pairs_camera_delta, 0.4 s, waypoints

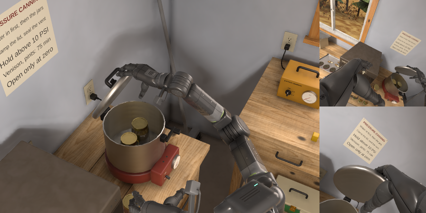R -110 -80 1566, -54 32 78, -67 -72 -17, 96, tips 15 -12 123, 22 108 123, 4 106 125, -13 107 122, -28 104 102. L -3 216 1024, 4 -23 97, 99 -11 -6, 96, tips 15 12 123, 21 -106 124, 4 -106 125, -13 -107 122, -28 -104 102. Camera 1518, -1 -71 -71

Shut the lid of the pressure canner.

R: position x=+73 y=+65 z=+17 rotation rx=-0.1 ry=-3.6 rz=-2.7 thumb thumb_x=+0 thumb_y=+0 thumb_z=+0 index index_x=+0 index_y=-5 index_z=+2 middle middle_x=+0 middle_y=+0 middle_z=+0 ring ring_x=+0 ring_y=+0 ring_z=+0 little little_x=+0 little_y=+0 little_z=+0 | L: position x=+0 y=+0 z=+0 rotation rx=+0.0 ry=-0.1 rz=+0.0
